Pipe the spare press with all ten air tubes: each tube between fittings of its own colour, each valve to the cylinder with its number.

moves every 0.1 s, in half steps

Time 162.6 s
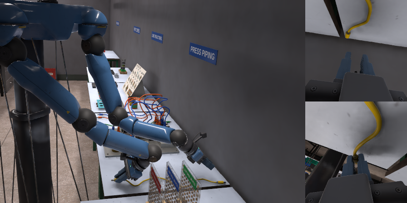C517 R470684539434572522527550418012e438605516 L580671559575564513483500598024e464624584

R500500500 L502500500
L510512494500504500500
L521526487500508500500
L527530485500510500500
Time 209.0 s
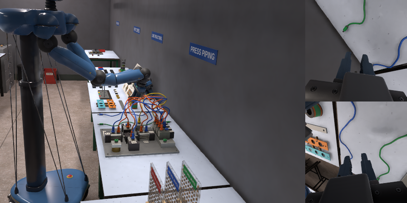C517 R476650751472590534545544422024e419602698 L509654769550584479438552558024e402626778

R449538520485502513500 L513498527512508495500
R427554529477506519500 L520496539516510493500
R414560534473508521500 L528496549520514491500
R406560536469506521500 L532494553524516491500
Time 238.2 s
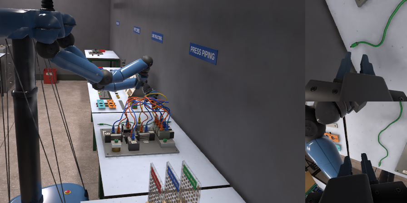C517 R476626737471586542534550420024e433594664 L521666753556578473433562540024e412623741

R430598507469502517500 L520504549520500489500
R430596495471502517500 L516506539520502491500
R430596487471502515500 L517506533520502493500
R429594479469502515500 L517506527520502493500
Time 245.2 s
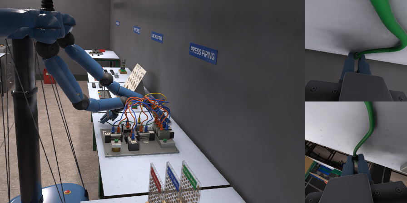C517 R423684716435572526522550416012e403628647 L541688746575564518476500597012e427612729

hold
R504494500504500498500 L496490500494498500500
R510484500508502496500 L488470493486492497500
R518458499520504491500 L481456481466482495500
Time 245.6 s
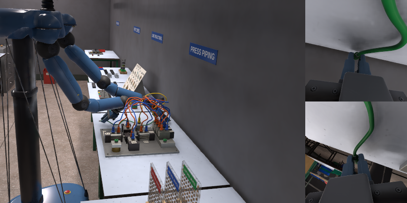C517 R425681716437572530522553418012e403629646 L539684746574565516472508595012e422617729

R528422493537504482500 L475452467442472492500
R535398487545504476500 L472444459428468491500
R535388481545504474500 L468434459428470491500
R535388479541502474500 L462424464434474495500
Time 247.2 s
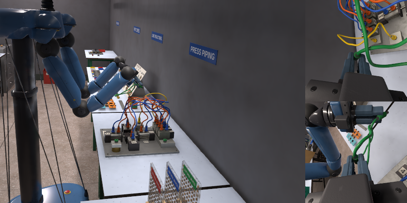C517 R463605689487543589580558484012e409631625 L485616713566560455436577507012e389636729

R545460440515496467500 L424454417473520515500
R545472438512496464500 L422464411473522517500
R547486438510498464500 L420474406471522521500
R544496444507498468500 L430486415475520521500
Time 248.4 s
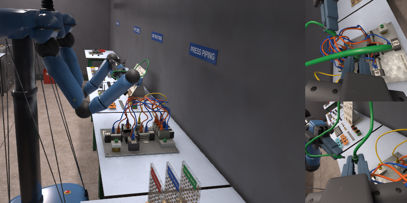C517 R477600669498537593596526491012e415628616 L461609686541556428421562503012e385637725

hold
R498500500
hold
hold
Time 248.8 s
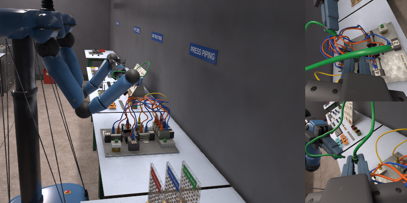C517 R477601669498537593596526491012e415628615 L461609686541556428421562503012e385637725

hold
hold
hold
hold
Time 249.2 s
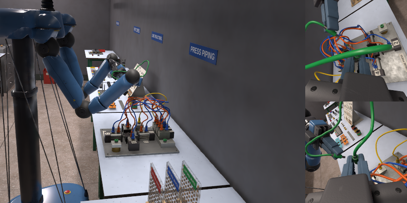C517 R477601669498537593596526491012e415628615 L461609686541556428421562503012e385637725

B500498501
B501492505
B503482511
B505471518
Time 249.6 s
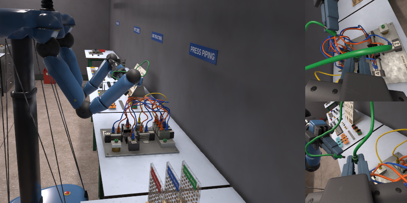C517 R478600669496537593596526493012e417628613 L461608685543555429422562501012e385637722

R502500490 B507461524
B509452528
B510446532
B511442536
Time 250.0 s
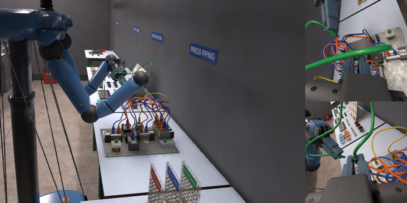C517 R484600658488537592596526502012e427628599 L465609673549556433422562494012e386637706

B511439538
B511438539
B512439539
B512441537
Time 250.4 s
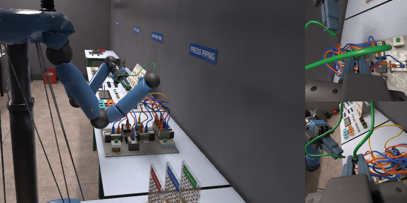C517 R492600648477537590595526514012e442628583 L472608660557556440423562485012e389637683

B510445534
B509451531
B508458527
B506466521
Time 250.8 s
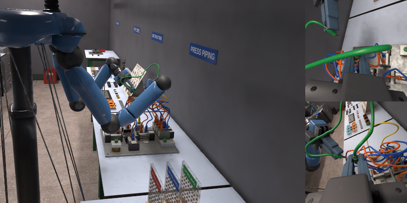C517 R499601640468537588594526523012e457628571 L478609651562556445425562478012e394637665

B503476514
B502487508
hold
hold
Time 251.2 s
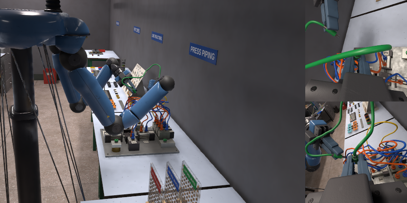C517 R501601638467537587593526525012e461628567 L480609649563556446425562476012e396637660

hold
hold
hold
hold
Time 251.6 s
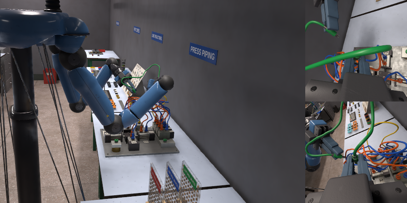C517 R501601639467537587593526525012e461628567 L479609650563556446425562476012e395637660

hold
hold
hold
hold
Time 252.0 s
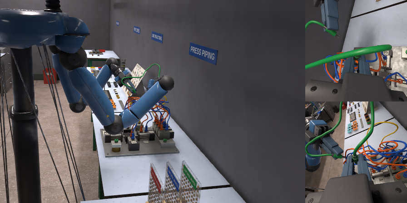C517 R501601639467537587593526525012e461628567 L479609650563556446425562476012e396637660

hold
hold
R526514489504500492500 L489506472492502508500
R553530482507500484500 L476516443481504517500
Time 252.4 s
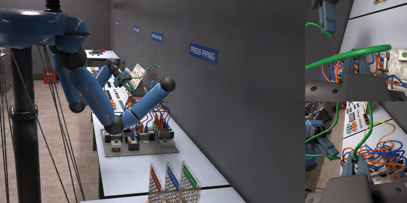C517 R505603638468537587594522525012e461628567 L478610645560556443422557474012e395637659

R573550479505498478500 L467534429475502527500
R585572478501498476500 L461550426475498533500
R581588481497500480500 L459562436480490537500
R571596485493498482500 L458570452486484537500
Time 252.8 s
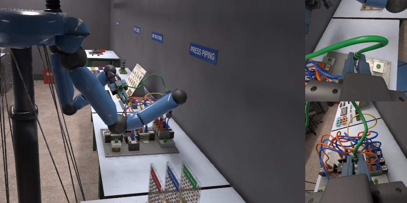C517 R522619633472541587596507527012e466626564 L469622631548560436413531462012e385640654

R561606487491496484500 L455578466492480536500
R551612486489494487500 L451582478496478536500
R537616484486492489500 L447584486501476534500
R523616487486490489500 L448586490505476532500
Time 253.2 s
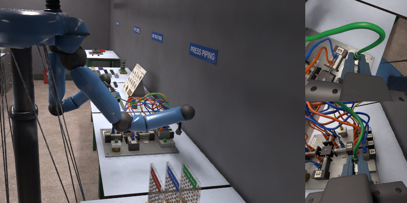C517 R532644630471550581594501533012e471623564 L458640626541571444416507447012e368640649

R501606512490490492500 L471588481505482524500
R484588537492494496500 L495588468505488514500
R480564547 L513572467504494506500
R482544543 L519552473
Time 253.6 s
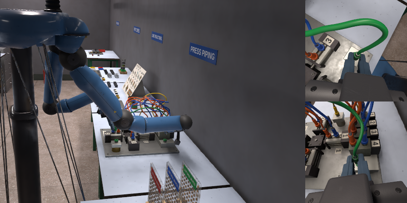C517 R529662637469555578593500537012e472621568 L457658620538577449420500440012e360639650

R489532526500500498500 L513536485
R496526508 L502528496
R500520498 L500522500
R500514498 L500514500
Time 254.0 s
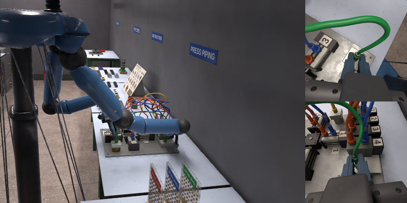C517 R528668639469555578593499537012e472621569 L458664618538577449420500440012e359639651

L500508500
L500502500
R500500500
hold
R500500500
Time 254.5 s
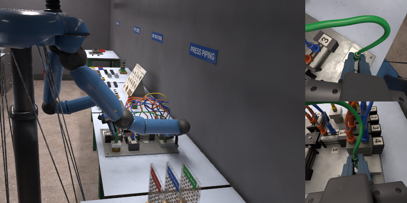C517 R528668639469555578593499537012e472621569 L458665618538577449420500440012e358639651

R500502500
R502506498500500502500
R502510498
R500510500
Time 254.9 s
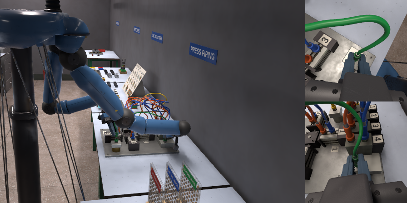C517 R529670639469554578593500537012e473620570 L458665618538577449420500440012e358639651

R500510500498500498500
R500510500
hold
hold
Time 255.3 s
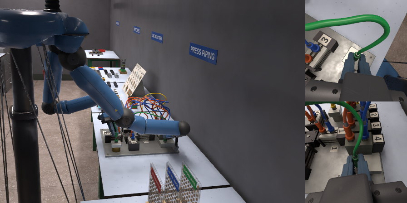C517 R529670639469555578593499537012e473620570 L458665618539577449420501440012e358639651

hold
L506502496498500502500
L508504494
L506504496
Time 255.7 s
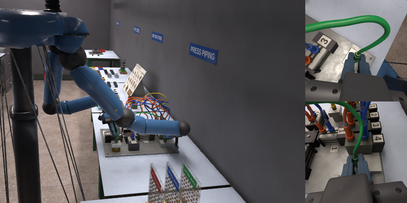C517 R529670639469554578593500537012e473620570 L459665618538577448420499440012e359639651

L502506498
L500508500
L500508500
L502508500
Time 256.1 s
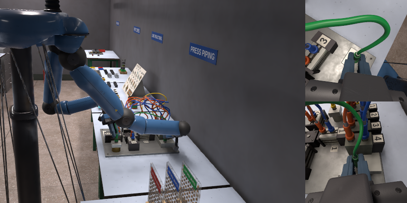C517 R529670639469555578593499537012e473620570 L459666618538577448420500440012e359639651

L502512500
hold
hold
hold
L500506502
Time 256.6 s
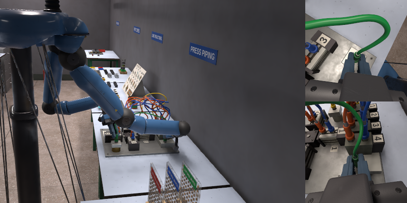C517 R529671639469555578593499537012e473620570 L459667618538576448420500440012e359639651

L498508506
L496508508
L494508510
hold
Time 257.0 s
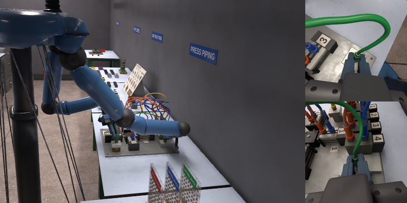C517 R529671639469554578593499537012e473620570 L459667618539575447420500440012e358639651

hold
L493508512
L491508514
L491508514
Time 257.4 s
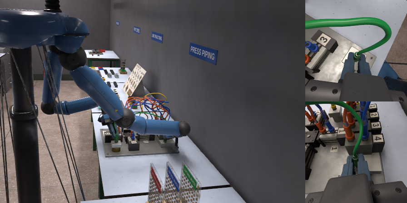C517 R529671639469554578593499537012e473620570 L459667618539575447420500440012e357639650

L491508512
hold
hold
hold
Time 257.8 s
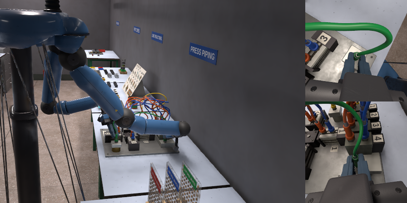C517 R529671639469554578593499537012e473620570 L458667619539575447420500440012e357639650

hold
L500504504
L502502500
L502498498
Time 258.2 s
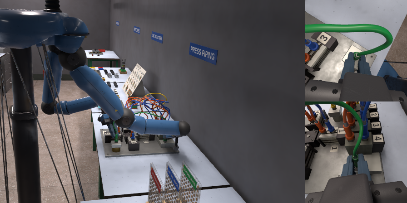C517 R529671639469555578593500537012e473620570 L458667619538577448420499440012e358639651

L502494500
L502488500
L502482500
hold
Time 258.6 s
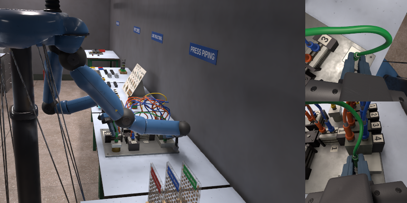C517 R529671639469555578593500537012e473620570 L458665619538577448420499440012e359639651

L502498500
hold
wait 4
L502502502
hold
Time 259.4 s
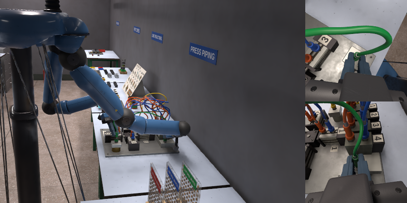C517 R529671639469555578593500537012e473620570 L458665619538577448420499440012e359639651

hold
L502500500
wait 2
L500500502502502500500
L498502502
L500506500
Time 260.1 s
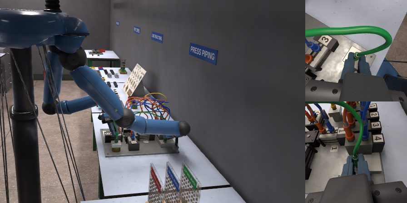C517 R529671639469555578593500537012e473620570 L458665619538577449419500441012e359639651

L500508500
L500508500
L502508500
L502510500
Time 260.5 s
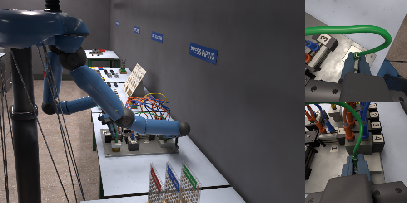C517 R529671639469555578593500537012e473620570 L458667619538577449419500441012e358639651

hold
hold
L502506502
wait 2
R500516500496500500500 L502514500510498506500
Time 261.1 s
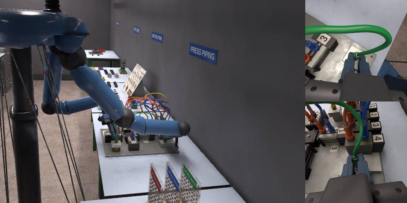C517 R529671639469555578593499537012e473620570 L458667619538577448419500441012e358639650

R500524498 L502522500517498513500
R500530498494500500500 L502528500516500511500
R500536498492502500500 L502534502510500508500
R500544498490502498500 L500540504506500508500
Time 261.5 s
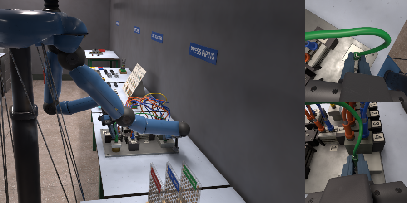C517 R529672639470555578593499537012e474619570 L458669619535582455420502440012e361639651

R500548498488500499500 L500542504506500508500
R500546498 L500542504
L500542504508500510500
hold
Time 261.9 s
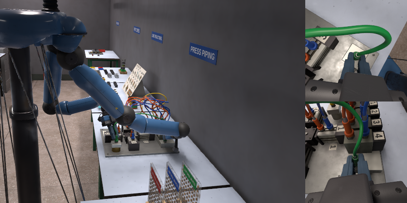C517 R529673639470555578593498537012e475618570 L458670619536582455420502440013e361639651

hold
hold
R500528498492502502500 L500524502504502508500
R500514500496502502500 L502512502500502506500
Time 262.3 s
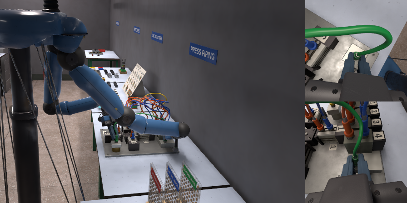C517 R529673639470555578593499537012e475618570 L458670619535582454420501440012e361640651

R500502500498500502500 L502502502498502504500
R500494500500500502500 L502492500
R500492500 L502490500500498498500
hold
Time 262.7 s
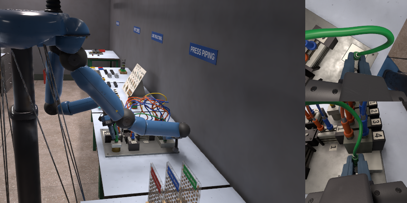C517 R529673639469555578593500537012e473620570 L458670619533582454420499441012e361640651

R500490500502500500500
hold
R498498500500500500500 L498498500500500500500
hold
